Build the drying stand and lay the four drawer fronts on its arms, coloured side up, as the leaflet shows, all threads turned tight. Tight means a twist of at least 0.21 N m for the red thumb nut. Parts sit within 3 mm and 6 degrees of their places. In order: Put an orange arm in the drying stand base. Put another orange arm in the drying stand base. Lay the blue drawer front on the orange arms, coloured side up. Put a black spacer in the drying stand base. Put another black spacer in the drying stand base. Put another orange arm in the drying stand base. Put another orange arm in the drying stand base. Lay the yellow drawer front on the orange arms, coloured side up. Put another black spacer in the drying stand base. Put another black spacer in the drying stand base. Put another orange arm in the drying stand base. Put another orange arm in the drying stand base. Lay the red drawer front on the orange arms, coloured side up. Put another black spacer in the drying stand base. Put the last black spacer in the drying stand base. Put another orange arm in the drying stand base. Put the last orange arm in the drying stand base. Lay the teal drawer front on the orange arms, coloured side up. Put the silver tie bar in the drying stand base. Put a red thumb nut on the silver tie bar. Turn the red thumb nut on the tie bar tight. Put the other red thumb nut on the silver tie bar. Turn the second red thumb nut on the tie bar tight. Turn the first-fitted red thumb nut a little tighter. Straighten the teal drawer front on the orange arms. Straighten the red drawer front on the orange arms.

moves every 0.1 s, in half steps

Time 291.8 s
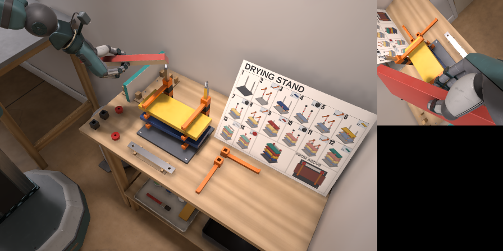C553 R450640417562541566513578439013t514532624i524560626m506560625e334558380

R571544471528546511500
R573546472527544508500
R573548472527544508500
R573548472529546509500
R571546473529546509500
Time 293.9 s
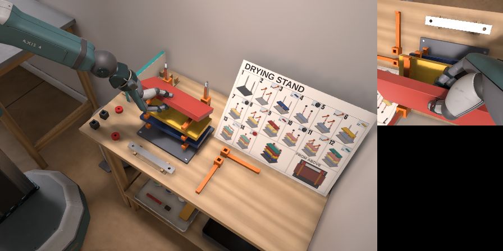C553 R482671406591529530476595480012t513532624i524559625m508561626e367581384

R494522498
R494518498
R496518499
R497518497
R497516497
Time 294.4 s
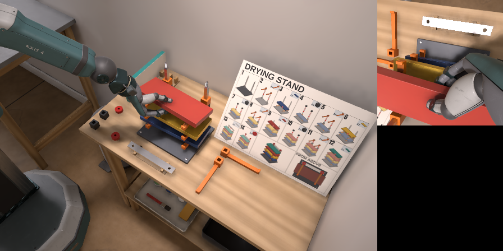C553 R481675405591529530476595480012t516532624i524560625m507560625e369582384

R499516498
R498514499
R501514498t502521492i497486494
R501508498
hold
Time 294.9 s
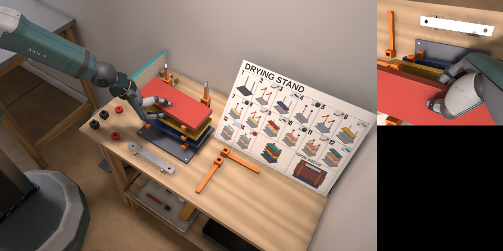C553 R481678405591528530477595480012t518533623i523561626m507560625e370583385

Rt500523492i498483493m498485492
Rt500524491i498482493m498484491
hold
R501498498
R501494498t500523491
R501494496498498501500m498485492
R503498497496496501500
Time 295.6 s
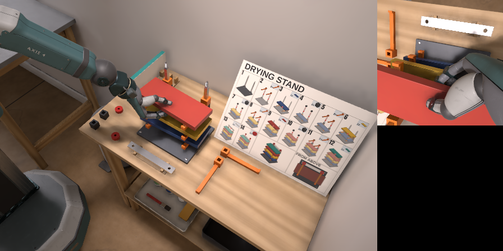C553 R481678405591529530477595480012t517533623i525561626m506559625e369583385

R503500497496494501500t499522492i496484493
R503500497496496501500
R501500496496496501500
R501500498496496501500
R501504498498496501500t499523491i499482493
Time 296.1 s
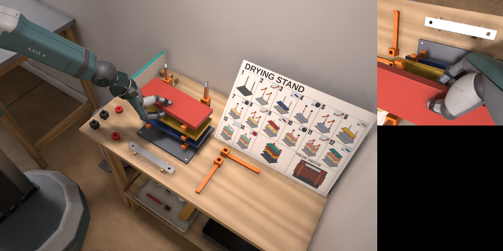C553 R481678405590529533478595476012t517533623i522561625m505559625e369583384

R501508498
hold
hold
hold
R503502497497498510500t497518494i497487495m500490494
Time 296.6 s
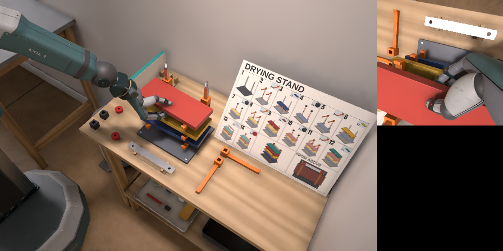C553 R481678405590529533478595475012t518532623i525561626m505558625e370584384

R503500497494498519500t499506498i499496498m500496498
R503500497495500524500t500499500i500501500m500501500
R503498497496500522500t500497500i500503500m500503500
R501498496496500513500t500496500i500504500m500504500
Rt499492500i500509499m501511499
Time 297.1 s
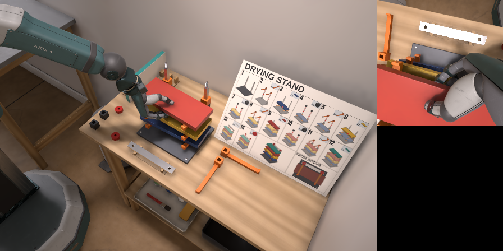C553 R481679405584544533464589472022t518528624i525566626m504563625e371586385

R501500498499500502500t498491501i499507500
Rt498495501i499504500m501506500
Rt498500500i499500500m501501500
R499500498t499502500
R491500487500502500500
R484498476500504500500
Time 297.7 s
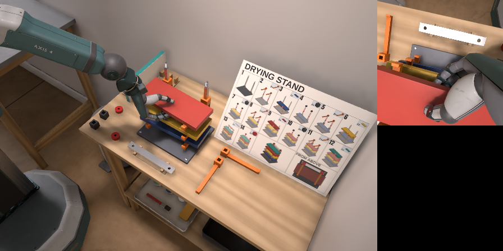C553 R481679404584544532464589472033t515523624i524571625m506571625e371585384

R477496466500504500500
R472492462
R461494471493490496500
R450494485486476490500
R440498499480460483500
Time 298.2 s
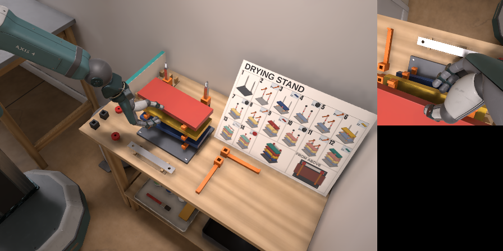C553 R474678397584543533467589468033t515523624i524571625m506571625e365578381

R433506507475450480500
R431522513469446478500
R432536517467446478500
R434548518467448479500
R438554517468452480500
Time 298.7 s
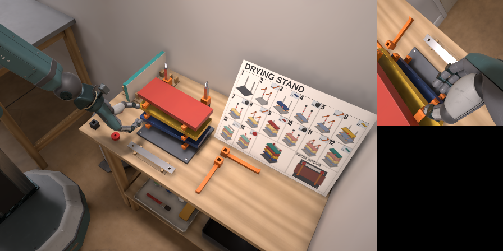C553 R454684401569541560508578437033t515523624i524571625m506571625e359573381

R448552513472460483500
R457544512477468485500
R475526507488482492500
R491510503
hold
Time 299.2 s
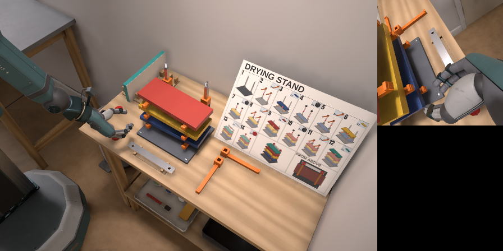C553 R445693404558545568531565430033t515523624i524571625m506571625e362575382

R500498500500500500500
hold
B499500500
B493500500
B484500500
B480500500
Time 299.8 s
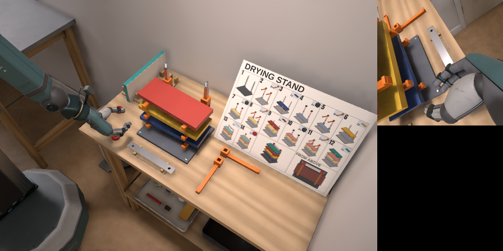C553 R443693405558545568531565430033t515523624i524571625m506571625e359575384

B486500500
hold
hold
hold
hold
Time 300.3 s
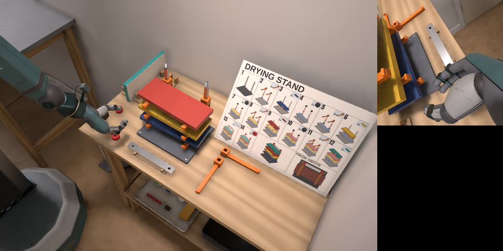C553 R440693408558545568531565430033t515523624i524571625m506571625e357575386

hold
hold
R484508504491488495500t500494500i500506500m500506500
R466516509481476488500
R452526513474466482500
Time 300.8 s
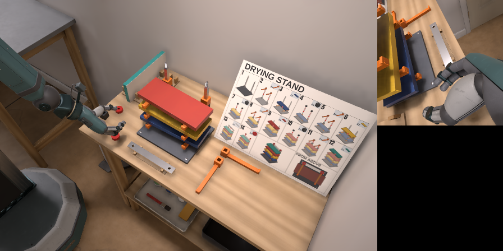C553 R435695409553548570542557429043t515518624i524576625m506576625e357575386

R445528517468460480500
R440530519465458479500
R439530521463458476500
R440530519463458476500
R444530521465462477500
